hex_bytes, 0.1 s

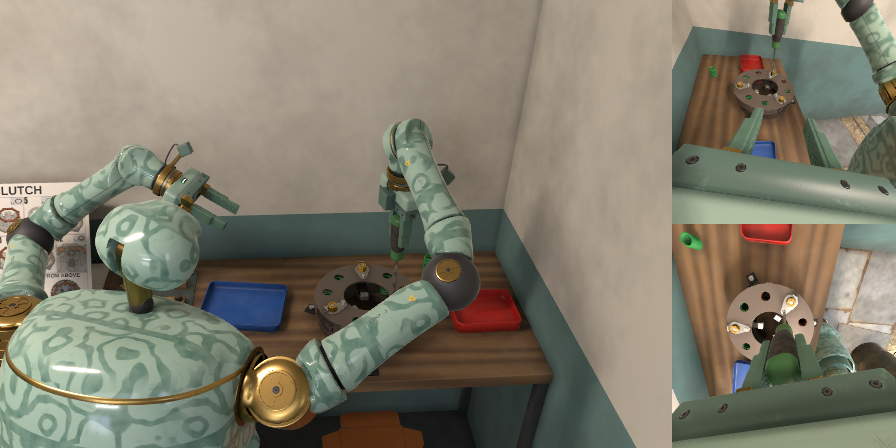R 139 720 1056, -1 100 0, 38 0 -92, 29. L -212 705 1100, 88 42 -24, -27 1 -96, 52. Base. Camera 991, 1 55 84, 100 -2 0

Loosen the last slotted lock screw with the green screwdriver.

8007F17F8800800800D3E800800800800800800865800800800
